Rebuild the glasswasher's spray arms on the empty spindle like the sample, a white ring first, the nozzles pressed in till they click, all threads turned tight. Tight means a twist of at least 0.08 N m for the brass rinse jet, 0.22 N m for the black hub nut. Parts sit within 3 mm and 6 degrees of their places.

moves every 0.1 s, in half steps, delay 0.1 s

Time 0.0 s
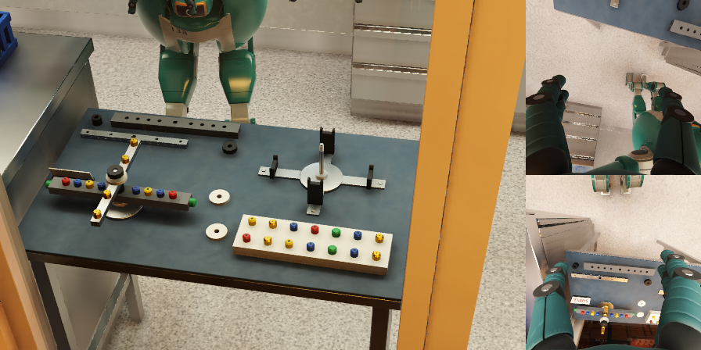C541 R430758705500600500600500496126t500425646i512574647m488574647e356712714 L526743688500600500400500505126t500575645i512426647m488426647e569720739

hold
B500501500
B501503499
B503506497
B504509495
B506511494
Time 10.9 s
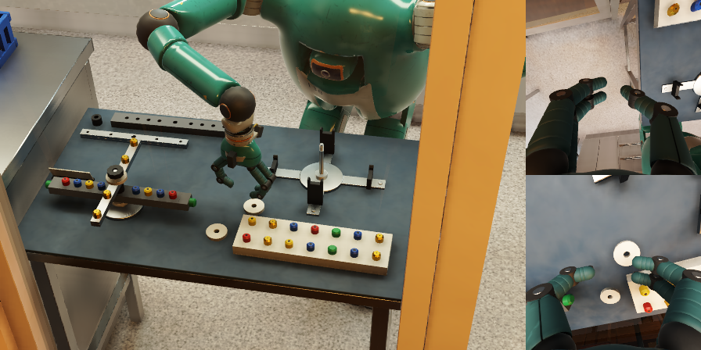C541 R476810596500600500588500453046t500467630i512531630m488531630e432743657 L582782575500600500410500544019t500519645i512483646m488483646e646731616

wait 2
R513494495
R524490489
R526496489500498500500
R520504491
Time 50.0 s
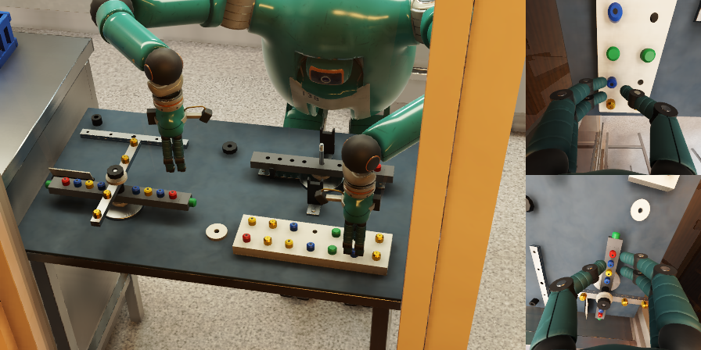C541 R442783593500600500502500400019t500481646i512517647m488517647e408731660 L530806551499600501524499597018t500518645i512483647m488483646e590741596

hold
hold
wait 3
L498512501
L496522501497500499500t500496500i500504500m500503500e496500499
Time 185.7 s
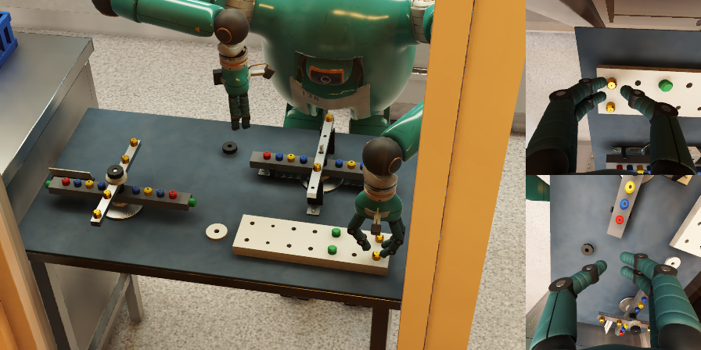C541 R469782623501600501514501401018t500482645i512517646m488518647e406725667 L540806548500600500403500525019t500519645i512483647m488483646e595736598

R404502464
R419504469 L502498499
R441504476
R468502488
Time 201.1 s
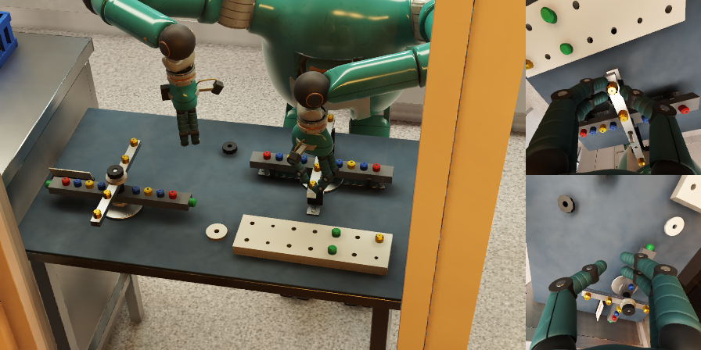C541 R447783614500600501514501401018t500482645i512517646m488518647e402728674 L511796587500600500408500540016t500517645i512484647m488484646e585727600

L499500498500390500500
L499502498500388500500e496482508
L499498498500388500500
L499498498500390500500
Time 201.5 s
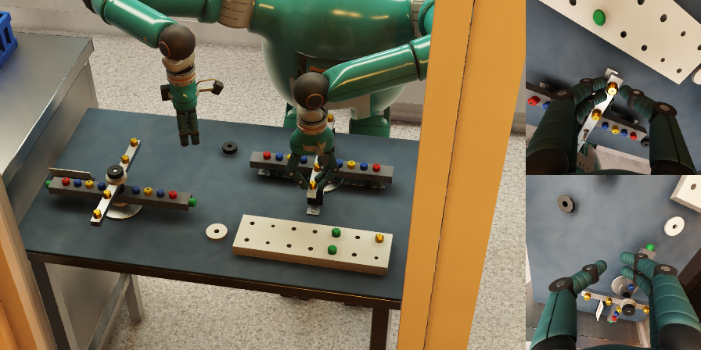C541 R447783614500600501514501401018t500482645i512517646m488518647e402728674 L510796587500600500408500460017t500517645i512483647m488484646e583723601

L502500499500390500500e495478510
L502500499500388500500
L502500499500388500500
L502500499500390500500
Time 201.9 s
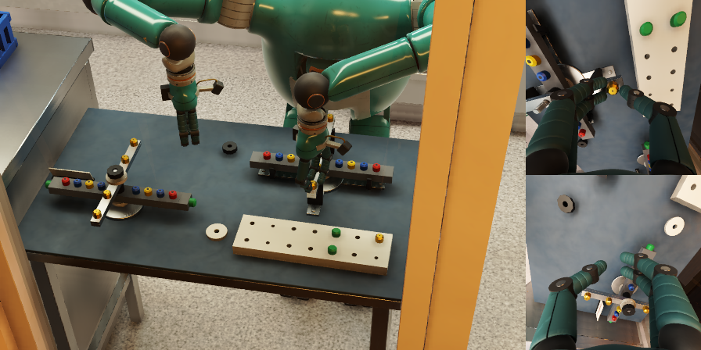C541 R447783614500600501514501401018t500482645i512517646m488518647e402728674 L511795587500600500466500406017t500517645i512483647m488484646e582719603

L502500499500390500500e492474513
L502500499500388500500
L503500501500390500500
L503500501500388500500
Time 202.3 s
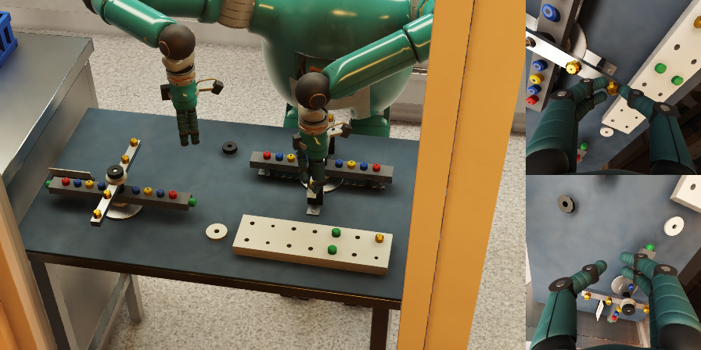C541 R447783614500600501514501401018t500482645i512517646m488518647e402728674 L511796587500600500545500411017t500517645i512483647m488484646e581714606

L501500502500388500500
L501500502500388500500t500496500i500504500m500503500e482470521
L501500502500388500500t500495500i500505500m500504500
L501498502500398500500i500505500
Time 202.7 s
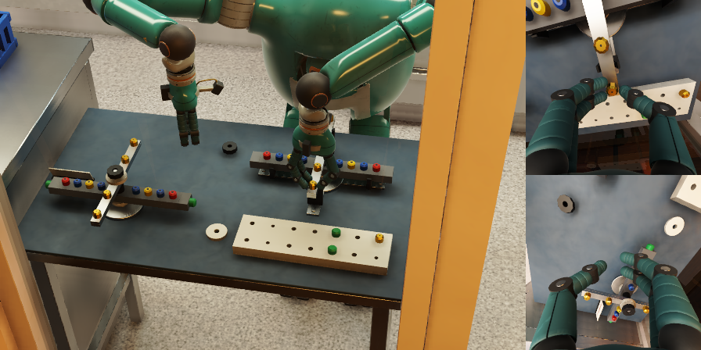C541 R447783614500600501514501401018t500482645i512517646m488518647e402729674 L511796587500600499596500472012t500515645i512486647m488485646e577708610

L501500502500434500500t500501500i500505500m500504500
Lt500499500i500501500m500501500
L500500500t500490496i500506497m500507497
Lt500481492i500511495m500512495
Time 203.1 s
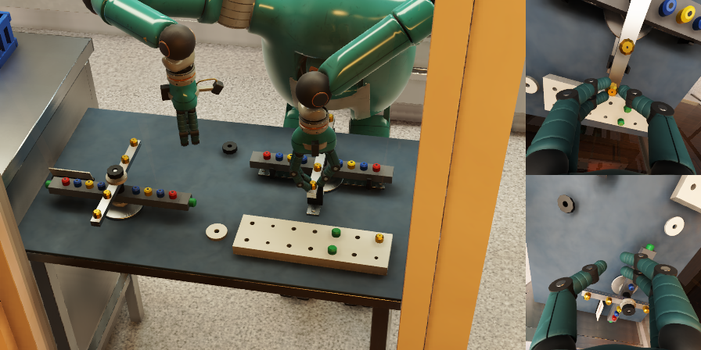C541 R447783614500600501514501401018t500482645i512517646m488518647e402729674 L512796587500600499600500501009t500514646i512489647m488487646e576706612

L500500500500508500500t500477489i500515493m500516493
L499500498500546500500t500479489m500516493
L499500498500586500500t500479489i500515493m500518492
L499500498500606500500t500480489
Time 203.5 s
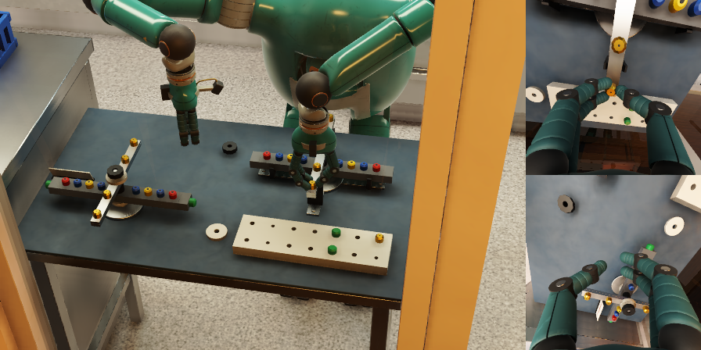C541 R447783614500600501514501401018t500482645i512517646m488518647e402729674 L512796587500600499595500469006t500511645i512490646m488487646e578708610

L497500499500610500500
L497500499500612500500
L497500499500612500500
L498500501500612500500e508522487
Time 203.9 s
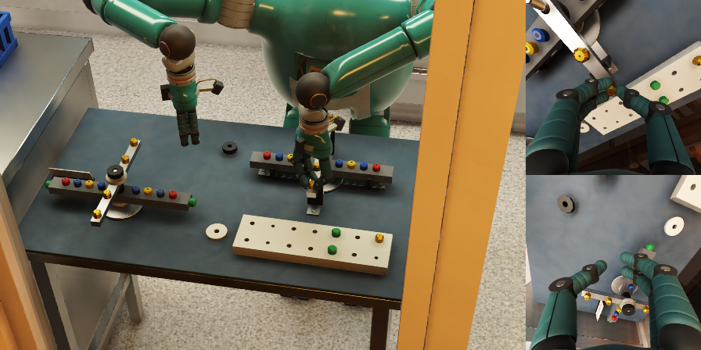C541 R447783614500600501514501401018t500482645i512517646m488518647e402729674 L511796587500600500542500409006t500511645i512490646m488487646e581715606

L496500501500610500500
L496500501500610500500
L498500501500610500500
L499500503500610500500e507518491
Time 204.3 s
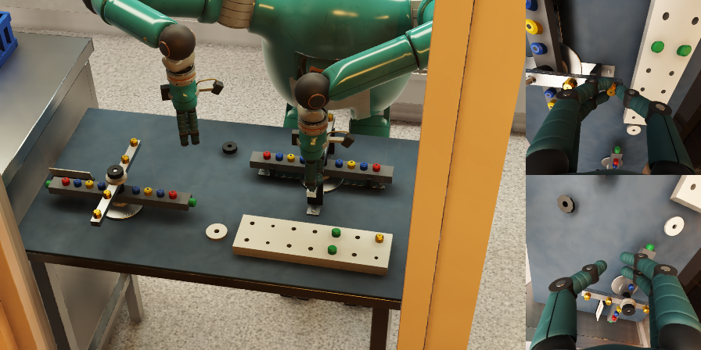C541 R447783614500600501514501401018t500482645i512517646m488518647e402728674 L511796587500600500463500407006t500511645i512490646m488487646e583720603

L499500503500612500500
L499500503500612500500
R500500500 L499500503500612500500
L499500504500612500500e504514494
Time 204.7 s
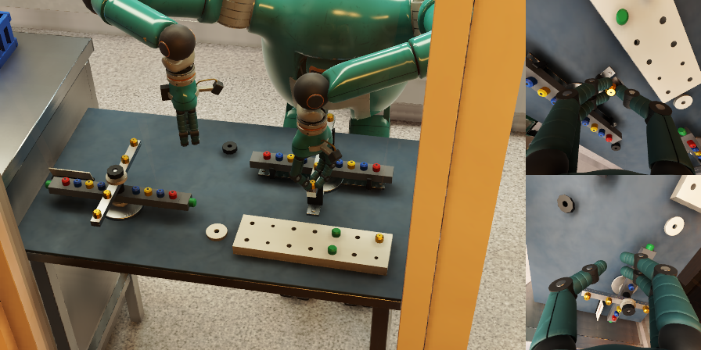C541 R447783614500600501514501401018t500482645i512517646m488518647e402728674 L510796587500600500407500463006t500511645i512490646m488487646e584724601

L501500504500612500500
L501498504500612500500
L501500504500612500500
L501500502500612500500e505512496
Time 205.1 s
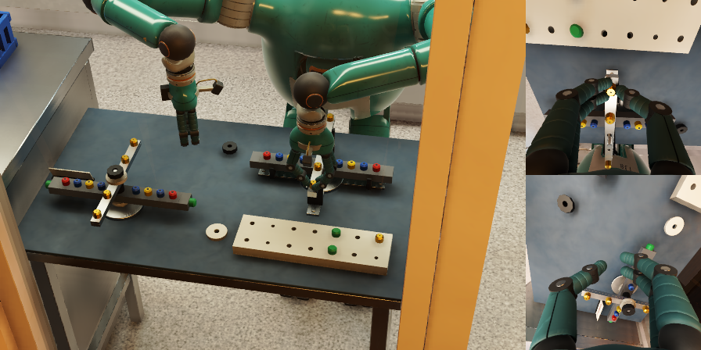C541 R447783614500600501514501401018t500482645i512517646m488518647e402728674 L510796587500600500410500543006t500511645i512490646m488487646e585728600

L501500502500610500500
L503498501498610501500
L503500501500612500500
L502500499500610500500
